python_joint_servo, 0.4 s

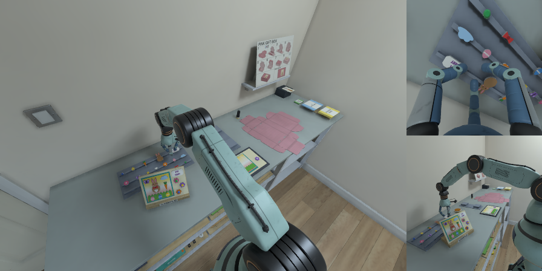R joints 2 62 56 0 57 -100, 656 -18 66, -1 0 -100, -15 99 0, 32, tips 0 -23 147, 21 12 147, -21 12 147. Torso joints 312. Base. Camera 38 164 769, 60 -41 -68, -56 -83 0
arm.servo_j([0.026, 1.076, 0.983, 0.000, 1.003, -1.747])
arm.gripper.move(0.032)
arm.move_thumb(0.000, -0.023, 0.147)
arm.move_index(0.021, 0.012, 0.147)
arm.move_middle(-0.021, 0.012, 0.147)
torso.move(0.312)
base.move(0.000, 0.000, 0.000)

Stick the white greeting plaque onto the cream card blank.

arm.servo_j([0.086, 1.225, 0.664, 0.006, 1.161, -1.645])
arm.gripper.move(0.033)
arm.move_thumb(0.000, -0.024, 0.147)
